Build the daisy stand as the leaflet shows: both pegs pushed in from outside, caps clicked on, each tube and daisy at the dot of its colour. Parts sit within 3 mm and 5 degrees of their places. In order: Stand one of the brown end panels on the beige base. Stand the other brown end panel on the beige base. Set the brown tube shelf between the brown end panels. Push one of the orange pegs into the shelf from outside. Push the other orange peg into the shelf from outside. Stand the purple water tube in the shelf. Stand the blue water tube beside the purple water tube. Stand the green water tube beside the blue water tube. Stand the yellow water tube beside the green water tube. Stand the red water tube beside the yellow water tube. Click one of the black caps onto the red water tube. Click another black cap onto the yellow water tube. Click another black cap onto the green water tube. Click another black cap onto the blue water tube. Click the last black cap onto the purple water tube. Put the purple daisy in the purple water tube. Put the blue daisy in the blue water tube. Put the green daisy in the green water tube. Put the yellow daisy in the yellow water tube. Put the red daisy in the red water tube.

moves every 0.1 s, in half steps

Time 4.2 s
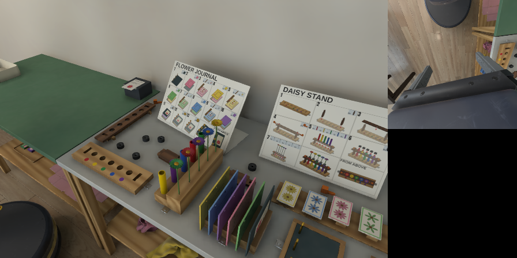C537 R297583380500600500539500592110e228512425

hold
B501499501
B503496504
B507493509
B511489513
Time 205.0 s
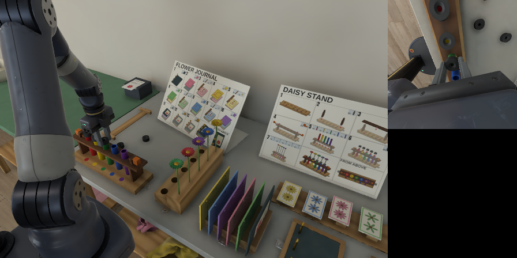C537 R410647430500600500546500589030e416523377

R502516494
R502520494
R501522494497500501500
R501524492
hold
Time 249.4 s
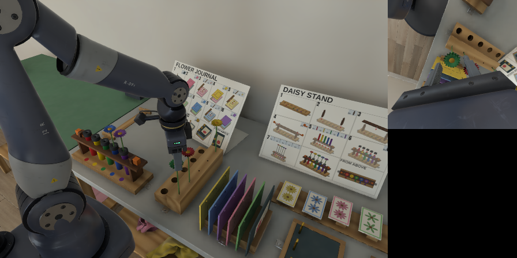C537 R481626381500600502479498598054e430513341

R500524500500500500496
R501522498
R501512498500500500497
hold
R498500499500500500497
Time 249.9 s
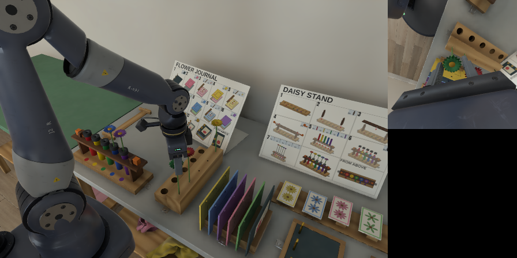C537 R481630381500600502479498598047e433513343

hold
R500500500500500500497
hold
R500498500500500500497
hold
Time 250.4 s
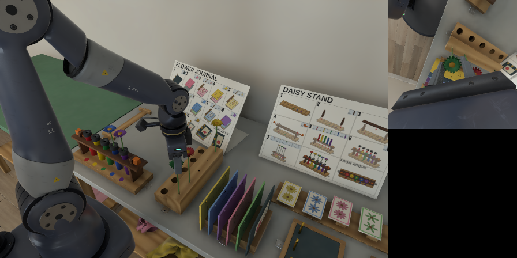C537 R481630381500600502479498598040e432513343

R501500498
hold
hold
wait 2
R500500500500500500497
R500500500500500500496
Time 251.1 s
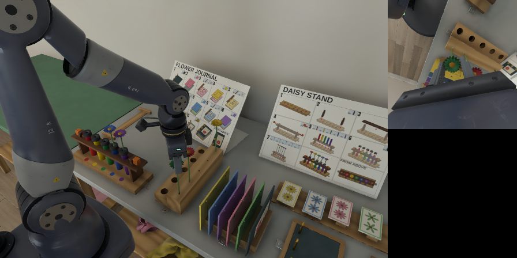C537 R481630381500600502479498598038e433513343

R500500500500500500509
R500500500500500500497
hold
R501498498
R501486498
R500470500
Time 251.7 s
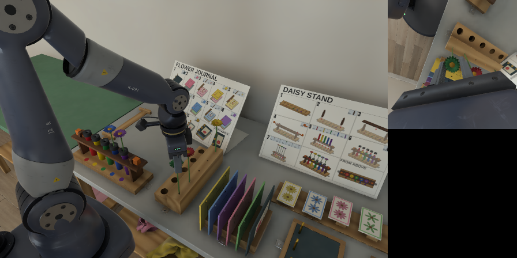C537 R481629381500600502479498598035e432513342

R500454500
R500442500
R500436500
R501438503
R503450519
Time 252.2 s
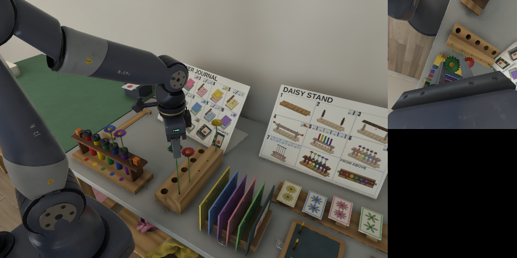C537 R481615381500600502479498598034e424512336

R503466538500502500500
R499476556500504500500
R492478569500506500500
R472478575500506500500
R448478575500506500500
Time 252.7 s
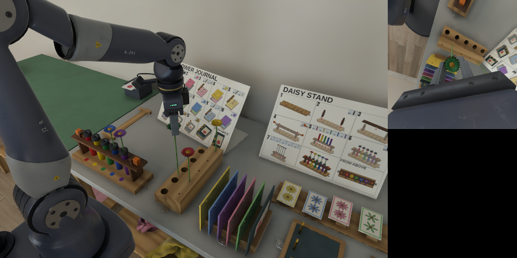C537 R480607395501600501482499598035e426512340

R431478573
R425478568502504501500
R420480563501504503500
R416480562501504503500
R417480560502504501500
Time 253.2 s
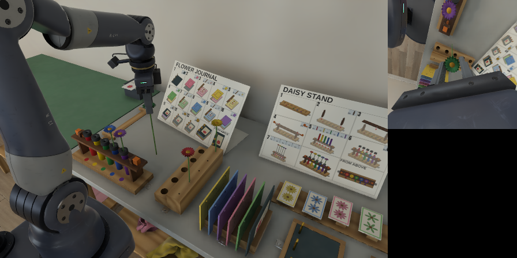C537 R458600416501600501487499599035e424513343

R414480558500504500500
R413480556499504502500
R413480554501504503500
R411480549501504503500
R408480541500504500500
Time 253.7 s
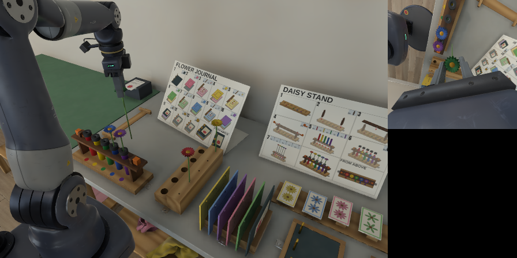C537 R433595431501600501491500600035e422514350

R412482523500506500500
R420484504501506503500
R433490488501504503500
R446496479499504502500
R465508480
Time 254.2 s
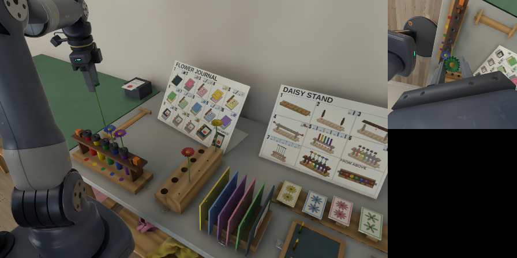C537 R412592432501600500496500600035e419514350

R483520488
R493518495
hold
hold
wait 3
R503498499
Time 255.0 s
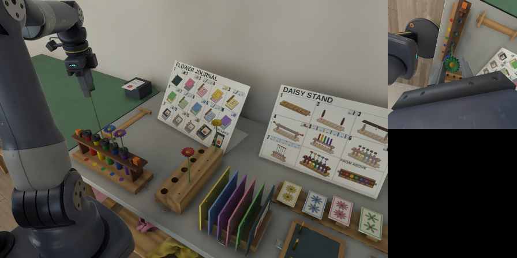C537 R410595430500600500496500600035e418514350

R503498497
hold
hold
hold
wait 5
R497508501501500498500
